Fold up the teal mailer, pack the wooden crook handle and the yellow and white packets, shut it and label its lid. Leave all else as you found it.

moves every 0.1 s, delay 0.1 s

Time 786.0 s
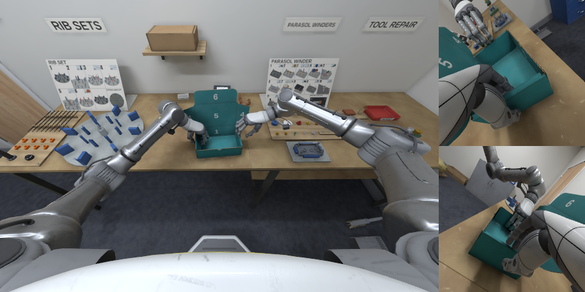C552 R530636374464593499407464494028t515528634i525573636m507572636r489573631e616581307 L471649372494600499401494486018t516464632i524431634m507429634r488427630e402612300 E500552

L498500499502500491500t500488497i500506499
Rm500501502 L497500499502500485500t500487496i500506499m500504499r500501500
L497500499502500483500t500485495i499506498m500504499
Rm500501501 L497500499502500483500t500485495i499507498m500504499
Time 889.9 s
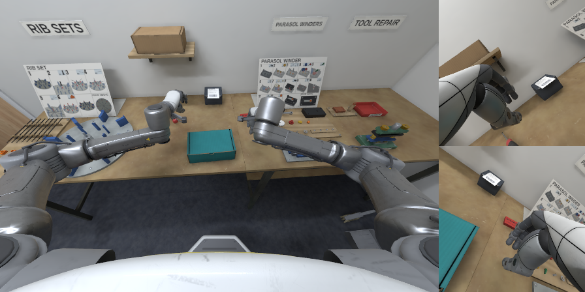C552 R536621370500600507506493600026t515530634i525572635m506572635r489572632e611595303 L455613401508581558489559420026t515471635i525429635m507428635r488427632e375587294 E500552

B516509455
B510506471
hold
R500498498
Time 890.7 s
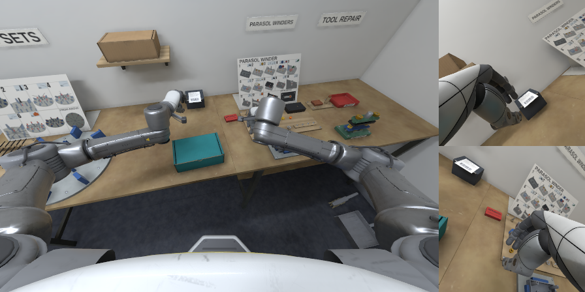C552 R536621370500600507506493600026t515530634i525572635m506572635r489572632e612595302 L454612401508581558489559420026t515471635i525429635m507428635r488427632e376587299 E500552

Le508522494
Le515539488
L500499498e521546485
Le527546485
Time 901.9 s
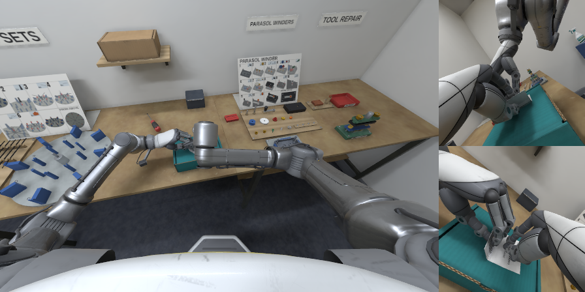C552 R478632355498600507476493597000t520555631i526559636m505543629r489555631e571605314 L465632352567572520431570480000t518456633i525441634m506442634r489444632e378619261 E500552

R522500504t506527482i494475488m501501501 L504496499i500499500m500499500r500499500
R516505503t504520487i494480491m501503502 Lt499504500i500496500m500496500r500496500
R508510501t503512492i497484494m501505503 Lt499504500
R503511500t501503497i498490497m500506504e504501498 L501499499t499504500
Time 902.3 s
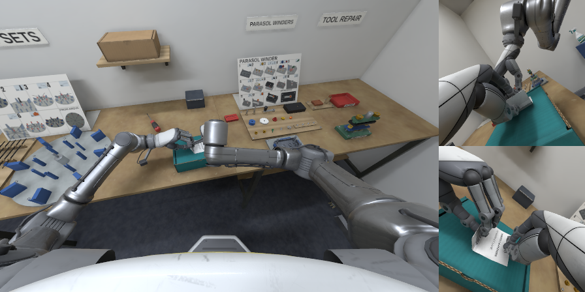C552 R485634356498600507476493597000t519554631i527559636m506545630r489555631e577605313 L466631352567572519431570480003t517458633i525438634m506439634r489441631e377619262 E500552

R501509499t499496500i497496499m500508504 Li500501500
R502510499t499493501i498499500m501509504 L503498501t500502500
R503510499m501507504 L506496502
L508496502t500500501
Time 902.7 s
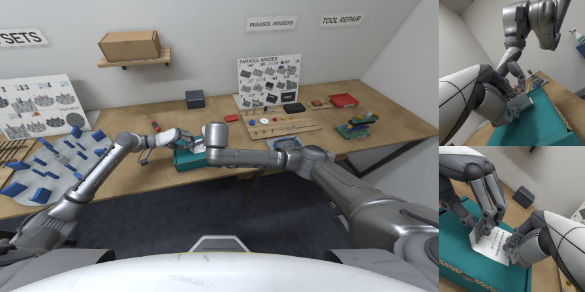C552 R485635357497600508476491597000t518548631i527557636m506548632r489555631e579605313 L467631353567572520431570480007t517462633i525438634m506438634r489440632e378619263 E500552

Ri500500501 L509496502t500499500
Rm500506503 L510496502
L510498502t501496499
L510499502t501493499i500502500
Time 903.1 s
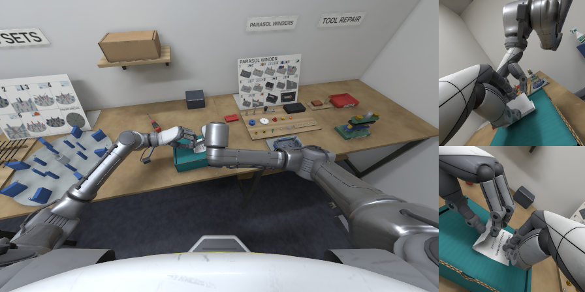C552 R485635357497600508476491597000t518547631i526556636m506548632r489555631e579606313 L470629354567572520431569480014t516467634i525437634m506438634r489440632e378619265 E500552

R502510499t500498500 L508500502t502490498
L504499501t502487497i500503499
L499496500t503484497
L495493498t503482496
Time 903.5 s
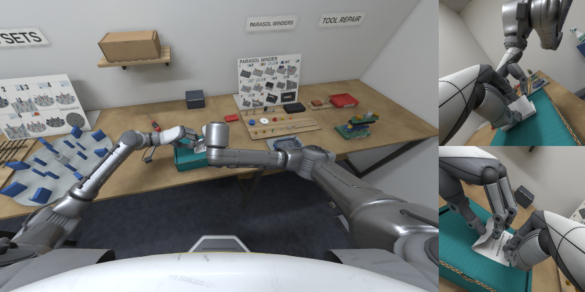C552 R485635358497600508476491597000t518544632i526554636m506553634r489555631e579606313 L471629354566572519431569479016t515470635i525438634m506437634r489440632e379619266 E500552

L491490498t504480495
Rm500501501 L489486497t504479494
L489483497t505476493i500499501
L488480497t505474492
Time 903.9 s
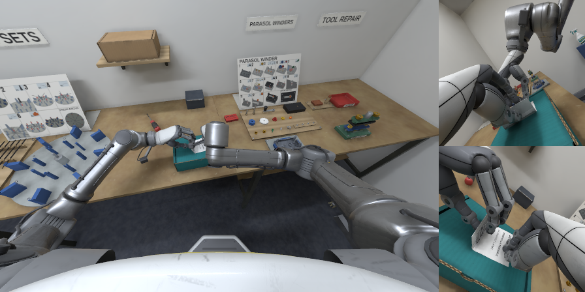C552 R485634357496600508476491597000t518544632i526554636m506553635r489555631e579605312 L467627353567572519431569479015t515470636i525439634m506437634r489440632e377618264 E500552

L486478497t505473490i500499500e487486500
Rt500502500i500503501 L485477496t506472490
Rm500500499 L485475497t506471488
Rt503517494i498495497m500495497 L486475497t506470487
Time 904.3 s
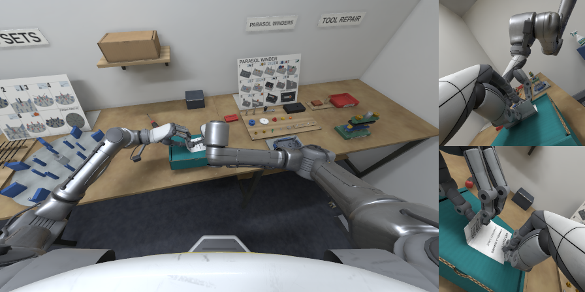C552 R484633357495600508476491597000t518543632i526553635m506554635r489555631e579605313 L463623351567572519431570480014t515469636i525438634m506437634r489440632e373615262 E500552

Rt507532484i496487492m500491494 L488477498t506469487
Rt509540478i495482489m499489494 L491481499t506470487
Ri493482490 Lt502489494
Rt507533481i492483491 Lt501494497i499505499
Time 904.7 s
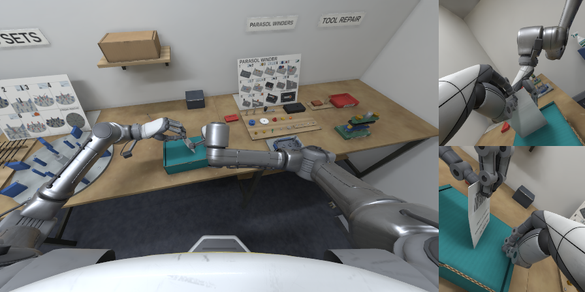C552 R485635357496600507476492597000t519553630i527554635m506549632r489555631e579606313 L459615351567572520431570480000t520445627i526434635m506435635r489440632e369611262 E500552

Ri493478489 Lt500498500i499506499
Ri494477488m500498499 Lt500501501i499507498m500503499
Rt505524486i495481491m500501500 Lt499503502i499507498
Rt504516490i496486494m500502501 Lt499506503i499507497m500504498
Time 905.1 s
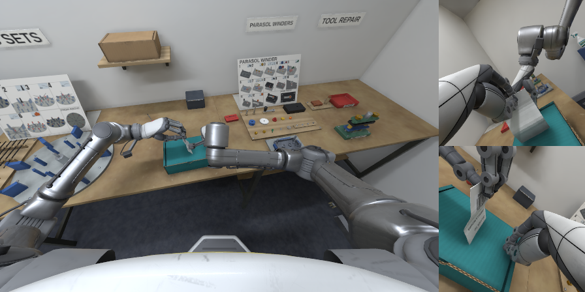C552 R485635357497600508475492597000t519554630i526557636m506545630r489555631e579606313 L459615351567572520431570480000t520446628i525435635m506436635r489440632e369611263 E500552

Rt502509494i499488496m500504502 L501501501t498508503i499507497
Rt500501498i501493498m501506503 L502501502t498508503
Rt499492501i499500501m501508504 Lt499507503i499504499
Ri499501501 Lt499505502m499500500
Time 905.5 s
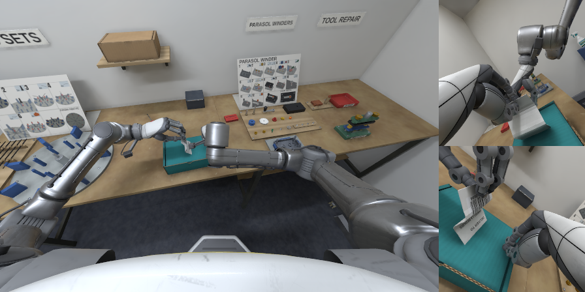C552 R485635357497600508476491597000t519551630i527556636m506547631r489555631e579606313 L459616352567572520431570480000t518455631i525441633m506439633r489440632e369611263 E500552

Rt499495501 Lt499504502i500499501m500499501
Rt499496501i501503501 Lt499503501i501497501m500498501
Rm500506503 Li501496501
Rt499497500
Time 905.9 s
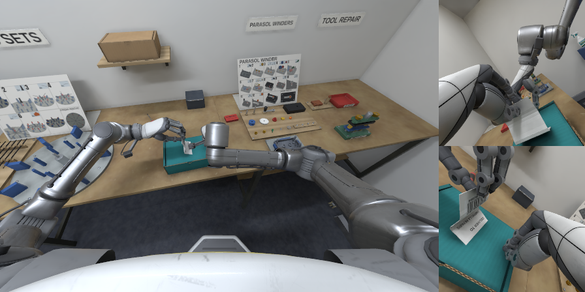C552 R485635357497600508476491597000t518547630i526555636m506548632r489555631e579606313 L459616352567572520431570480005t517461634i525440634m506438634r489440632e370611263 E500552

Lt500501500
hold
hold
hold
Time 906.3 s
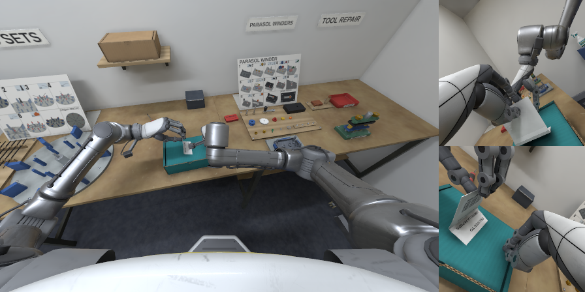C552 R485635357497600508476491597000t518545630i526555636m506550632r489555631e579606313 L459616352567572520431570480007t517462634i525438634m506437634r489440632e370611263 E500552

R501507499 L504494500t500499500
R501505499 L507490501
L511492502
L514496502t500499500
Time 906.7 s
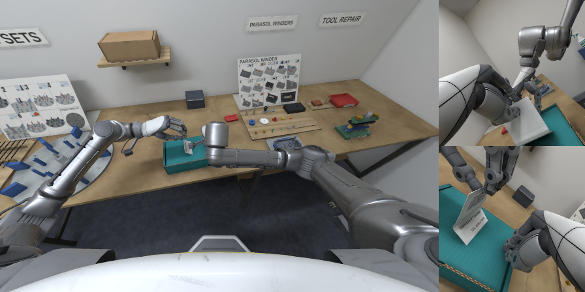C552 R485635357497600507476492597000t518545630i526555636m506551633r489555631e579605313 L461613352567572520431570480007t517461634i525438634m506437634r489440632e370610264 E500552

L516498503
Rm500503502 L516499503
Ri500502501 L513503502
L510506502
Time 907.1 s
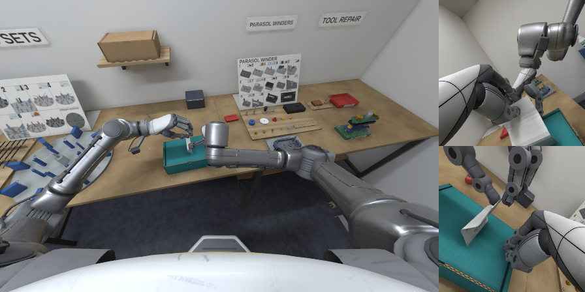C552 R485635357497600507476492597000t518545630i526555636m506551633r489555631e579605313 L467613353567572519431570480006t517460634i525438634m506437634r489440632e372611267 E500552

L506504501t500500499
L503501500
Rt500499501
Ri500501501m501502502
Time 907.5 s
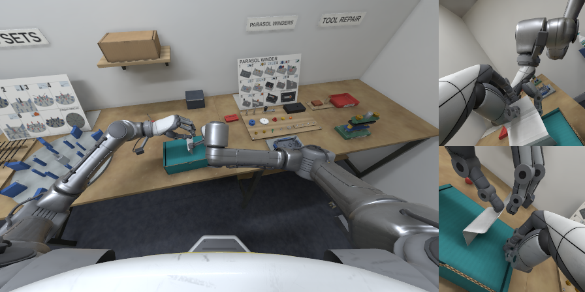C552 R485635357497600507476492597000t518545630i526556636m506551633r489555631e579605313 L469615354567572520431570480006t517460633i525438634m506437634r489440632e373612268 E500552

hold
Ri500501500
L500499499
Rm500503502 Lt500500501
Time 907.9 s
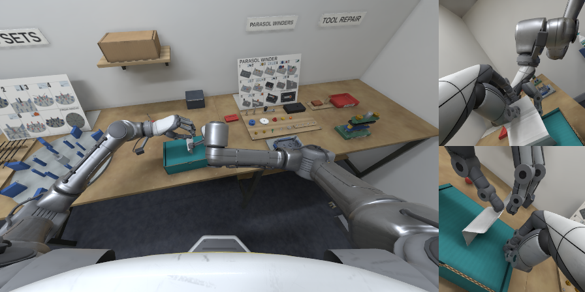C552 R485635357498600507476492597000t518544631i525555636m506550633r489555631e579605313 L469615354567572520431570480006t517460633i525438634m506437634r489440632e373612268 E500552

Ri501502501 L501499498
hold
Ri500501500
R501505498
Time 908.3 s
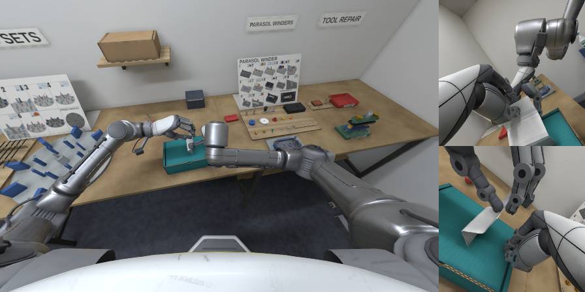C552 R485635357498600507476492597000t518544631i526556636m506551633r489555631e578605313 L469614353567572520431570480006t517460634i525438634m506437634r489440632e373612268 E500552

hold
L497498499
R501507498i500499500 L491496497
L487494496
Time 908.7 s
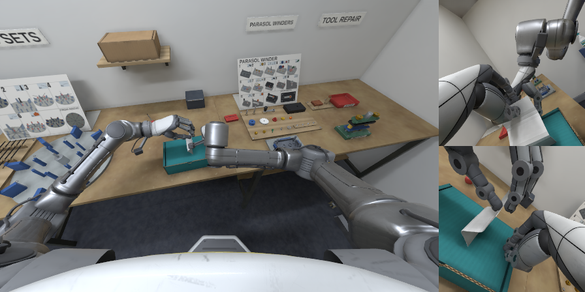C552 R485635357498600508476492597000t518544631i526556636m506551633r489555631e578605313 L467614353567572520431570480006t517460634i525438634m506437634r489440632e373612268 E500552

Ri500499500 L485493495
Rt500500501 L486492496t500500499
Ri500499500 L490491497
Rt500501500 L494490498
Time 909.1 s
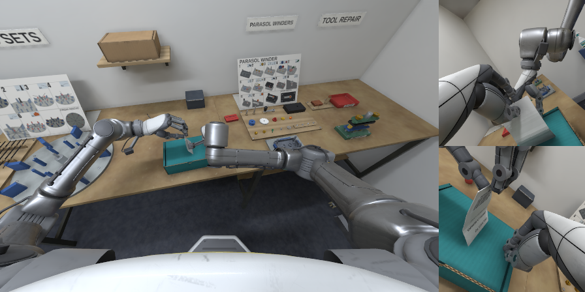C552 R485635357498600508476492597000t518544631i526555636m506551633r489555631e578605313 L461611352567572520431570480006t517460633i525438634m506437634r489440632e370610264 E500552

L496489498
L497488499
Ri499498500 L498489499
L499492499
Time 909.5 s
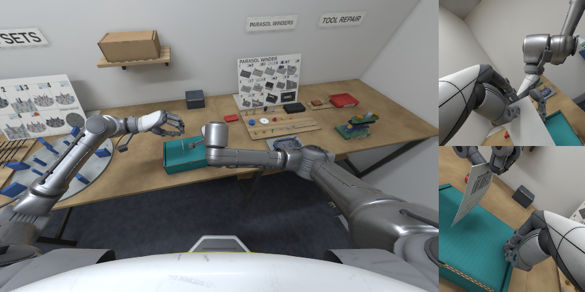C552 R485635357498600508476492597000t518545631i526556636m506551633r489555631e578605313 L459606351567572520431570480006t517460633i525438634m506437634r489440632e367607264 E500552

Lt500500501
hold
hold
hold
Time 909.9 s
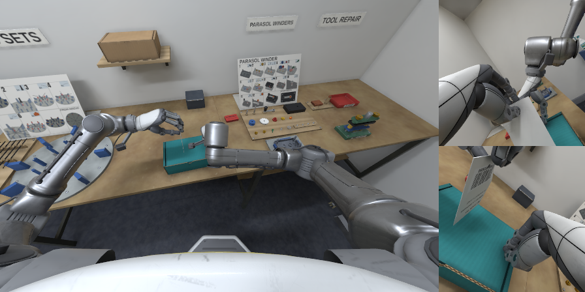C552 R485635357498600508476492597000t518544631i525555636m506551633r489555631e578605313 L459605351567572520431570480006t517460634i525438634m506437634r489440632e367607264 E500552

hold
hold
hold
L505501501499500497500
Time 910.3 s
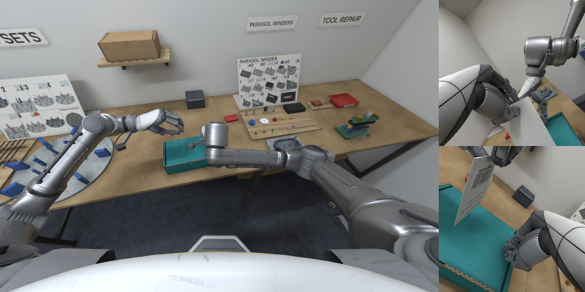C552 R485635357498600508476492597000t518544631i525555636m506551633r489555631e578605313 L459605351567572520431570480006t517460634i525438634m506437634r489440632e367607264 E500552

Ri500498499 L509502503498501494500t500500499
L513504504498501492500
L515505504498500490500
R502506498 L516505504498500490500
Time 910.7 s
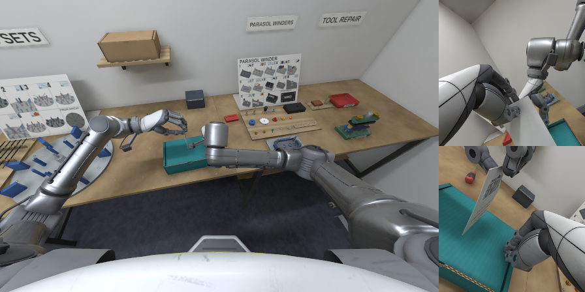C552 R485635357498600508476492597000t518544632i525553635m506551632r489555631e578605313 L463606352574565517438576478006t517460633i525438634m506437634r489440632e371611265 E500552

L515505504498501490500e518517504
L513504503499500492500
L510503503499500494500
Ri500501500 Lt500500501
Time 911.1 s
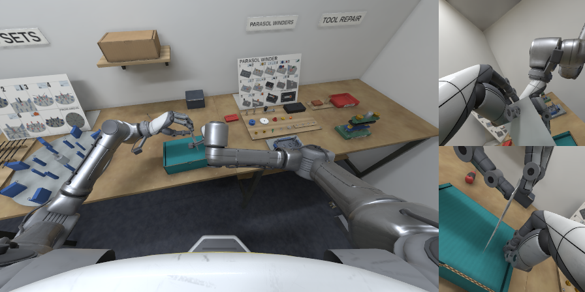C552 R485635357498600507476492597000t518543632i525553635m506551632r489555631e578605313 L469608354582555515449583477006t517460633i525438634m506437634r489440632e378618266 E500552

Rt500501499 L502500500500500499500
hold
hold
hold
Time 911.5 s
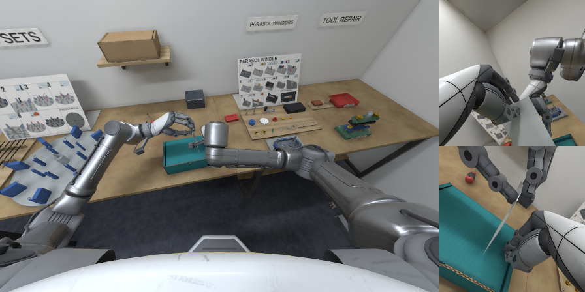C552 R485635357498600507476492597000t518543631i525553635m506551632r489555631e578605313 L470608354583553515451584477006t517460634i525438634m506437634r489440632e380620266 E500552

L503501500500502500500
L505503501500504500500
L505504501
L503504500t500500499
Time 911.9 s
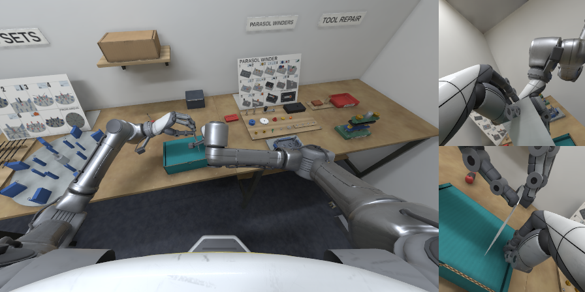C552 R485635357498600507476492597000t518543631i525553635m506551632r489555631e578605313 L471609355584553512450584478006t517460634i525438634m506437634r489440632e382620268 E500552

L501503499
L499502499
Rt500501500 L495501498
L492501497
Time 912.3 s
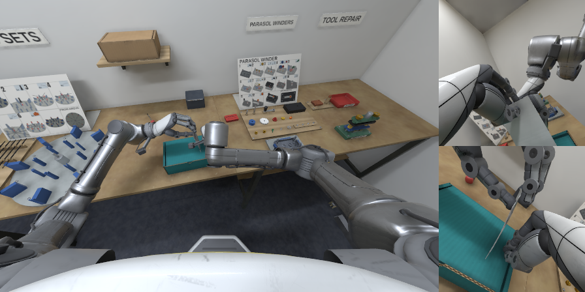C552 R485635357498600507476492597000t518543631i525553635m506551632r489555631e578605313 L470611355584553512450584478006t517460633i525438634m506437634r489440632e382621268 E500552

L489502496500500501500
L487505496499500502500
L485507496499500503500t500500501
R501504498 L485509496499500505500
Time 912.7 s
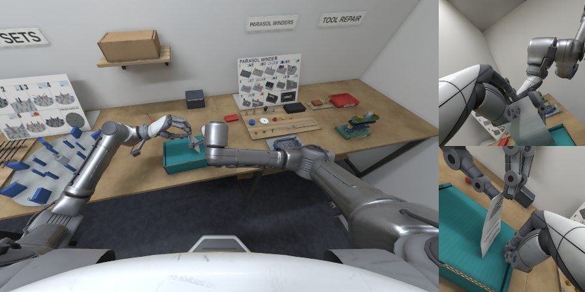C552 R485635357498600507476492597000t517542632i525553635m506551632r489555631e578605313 L465613353583555512448583477006t517460633i525438634m506437634r489440632e380620265 E500552

R500497497i501502501 L486512495499500506500
R497489497 L487514496499500506500t500499500
R488486496 L489516496499500506500
R479489493500501500500t502508497i499496498m500498499 L492517496499500505500
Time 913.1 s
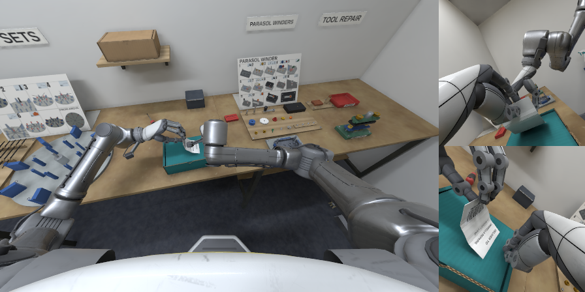C552 R484632356498600507476493597000t518543632i526555636m506553635r489555631e577605313 L458619352578562511442578476006t517460634i525438634m506437634r489440632e376618262 E500552

R474494492t505523489i497487494m500494497 L495517497499500504500
R473498492t506528486i496485492m499492496e474498505 L496516498e499498501
R476505493t504519491i497492496m499496498 L498513499500500502500e500499501
R481511494t502509495i500496498m500499499 L500510499t500501500
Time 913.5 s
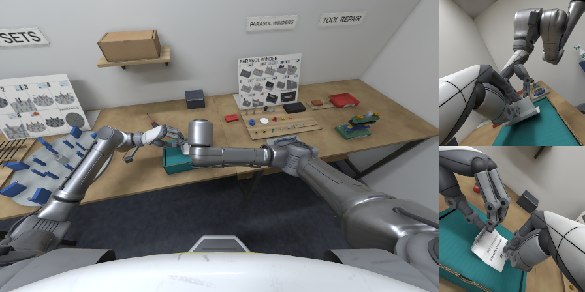C552 R473631353498600507477493597000t518545631i522553635m506550633r489555631e567604316 L455626351575565510438575475005t517459634i525438634m506437634r489440632e376618260 E500552

R488514496t500501499i504499500m501502501 L501505499
R495514498t499495501i501501501m501503502
R500510498m500502501
R501509498 Lt500499499
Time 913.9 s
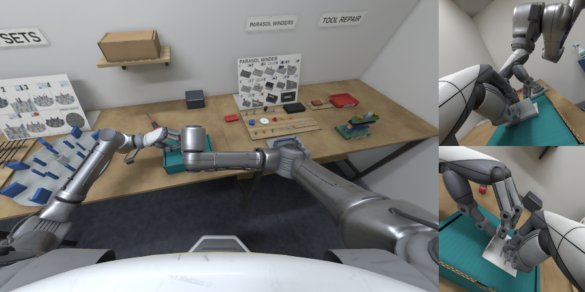C552 R468635353498600507477492597000t518543631i525553635m506552634r489555631e561606315 L455629351574566511438574475008t517462634i525438634m506437634r489440632e376618260 E500552

Lt500498499
hold
Lt500500499i500498500m500498500r500498500
L499500499500501501500t500503500i500496501m500497501r500494500
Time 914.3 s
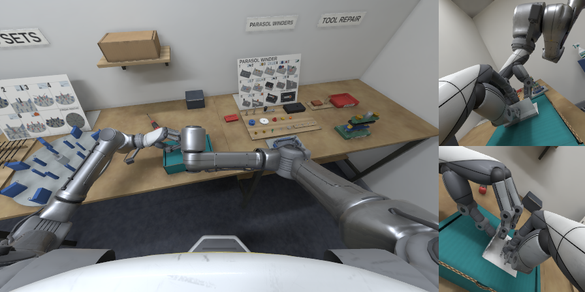C552 R468635353498600508477492597000t517542631i525552635m506552634r489555631e561606315 L455629351574566510438574475007t517461633i525438634m506437634r489440632e376618260 E500552

L498501499499501502500t499504500r500493500
L498501499499500503500t499508501i500495501m500495501r500492500
L498500499499500504500m501497500r500496500
L499500500499500505500t498512502i500495500m501496500r500496500
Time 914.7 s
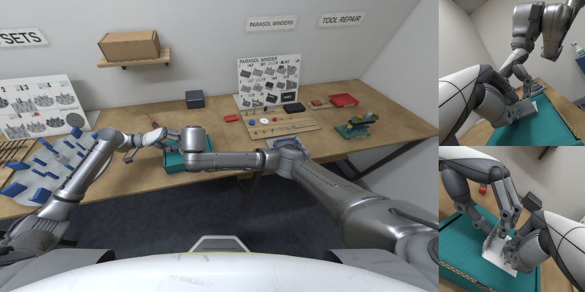C552 R468635353498600508477492597000t517542631i525552635m506552634r489555631e561606315 L454629351572569509435572475015t516464633i525433635m506432635r489431631e375617261 E500552

L500501500499500505500t498511502i500497500m500497500
L501502501499500504500t498511502
L502503501499500504500m500499500
L502503501500500503500
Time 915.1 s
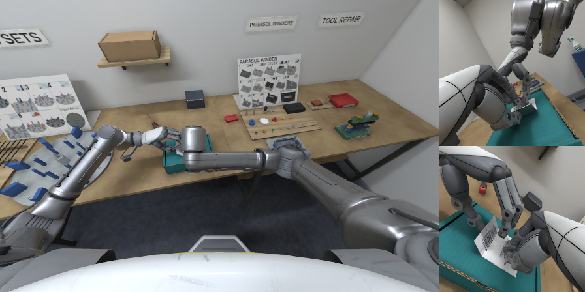C552 R468635353498600508477492597000t517542631i525552635m506552634r489555631e561606315 L453629351567573508430567474026t515472634i525429635m506429635r489428632e372614262 E500552

Rt500501500i501504501
Lt500500501
Lt500498500
Rt502511497i500499499m500499500 L502500500t501496500
